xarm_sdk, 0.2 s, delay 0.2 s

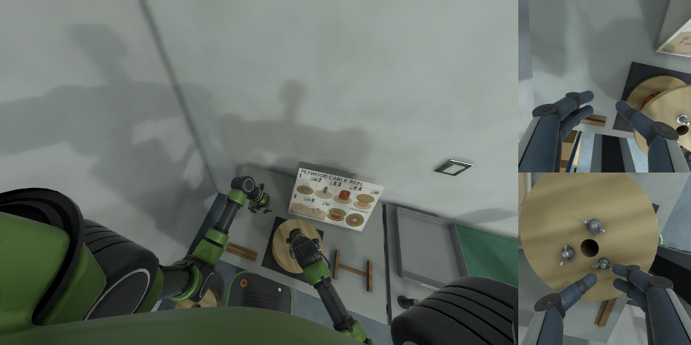R 303 -114 165, 1 1 -100, -98 -21 -1, 21, tips 0 -19 145, 12 19 146, -12 19 146. L 441 58 188, 0 0 -100, -7 -100 0, 30, tips 0 24 146, 12 -23 147, -12 -23 147. Base. Camera 102 10 1033, 55 9 -83, 15 -99 0
right.set_servo_cartesian([302.6, -113.7, 164.7, -179.6, 0.2, -77.6])
right.set_gripper_position(142)
right.move_thumb(0.0, -19.3, 145.3)
right.move_index(11.5, 18.8, 146.4)
right.move_middle(-11.5, 18.8, 146.3)
left.set_servo_cartesian([441.4, 57.7, 188.3, 179.8, -0.1, -3.9])
left.set_gripper_position(203)
left.move_thumb(0.0, 24.0, 145.8)
left.move_index(11.5, -23.4, 146.9)
left.move_middle(-11.5, -22.9, 146.9)
base.move(0.0, 0.0, 0.0)

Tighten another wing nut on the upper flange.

right.set_servo_cartesian([302.6, -113.6, 154.9, -179.7, 0.3, -74.7])
right.set_gripper_position(110)
right.move_thumb(0.0, -16.8, 144.8)
right.move_index(11.5, 16.8, 146.4)
right.move_middle(-11.5, 16.8, 146.3)
left.set_servo_cartesian([441.7, 57.8, 188.2, 179.8, -0.1, -3.9])
left.set_gripper_position(204)
left.move_thumb(0.0, 24.0, 145.9)
left.move_index(11.5, -23.4, 147.0)
left.move_middle(-11.5, -22.8, 147.0)
